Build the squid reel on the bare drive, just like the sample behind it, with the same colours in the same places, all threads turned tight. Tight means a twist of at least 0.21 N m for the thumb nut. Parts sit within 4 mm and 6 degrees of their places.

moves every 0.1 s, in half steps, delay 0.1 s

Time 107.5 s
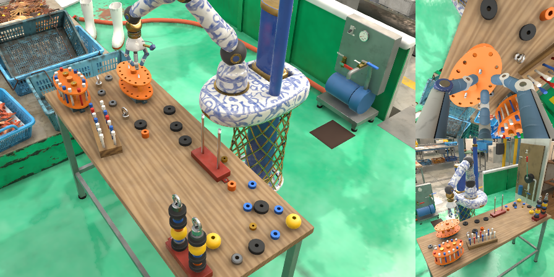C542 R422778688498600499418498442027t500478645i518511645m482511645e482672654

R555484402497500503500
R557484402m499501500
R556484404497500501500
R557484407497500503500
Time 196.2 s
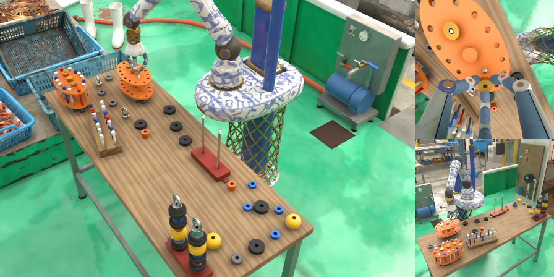C542 R421786692501600500586499449022t500482646i517510646m483510646e480671678

R499520513
hold
hold
hold
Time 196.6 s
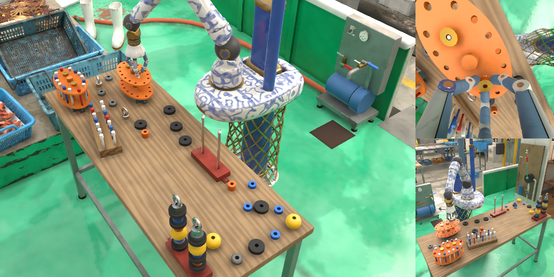C542 R420789694501600500586499449022t500482646i517510646m483510646e477672679

R500500500
R500504500501508498500
R500506500501520498500
R500506500500528500500
R500508500500532500500i486495493m513492493
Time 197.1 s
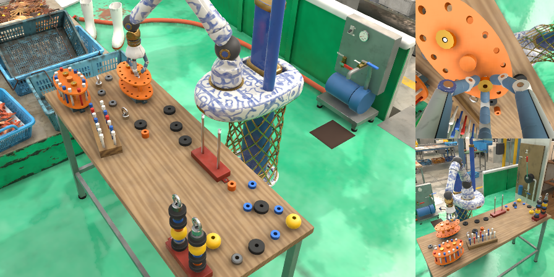C542 R420790694502600501581499442022t500482646i517510646m483510646e476673679

R502510501500534500500
R500510500501532503500
R500508500501530503500
R500506500499524502500
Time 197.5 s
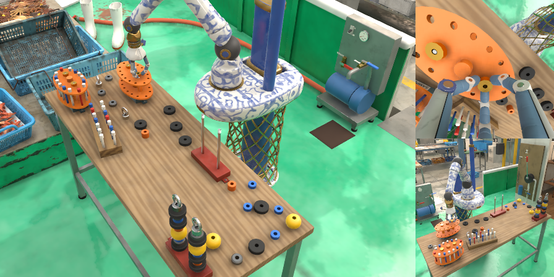C542 R420792694501600501566500424022t500482646i516510646m483510646e475673678

R500504500500514500500
hold
hold
R499502502500546500500
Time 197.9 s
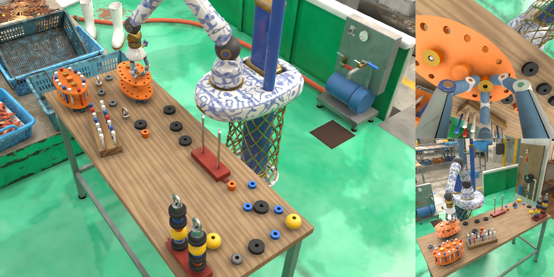C542 R420793694501600500558500419022t500482646i517510646m483510646e475674677

R499502502500592500500
R499502502500614500500
R499502502502614501500
R499500502502616501500
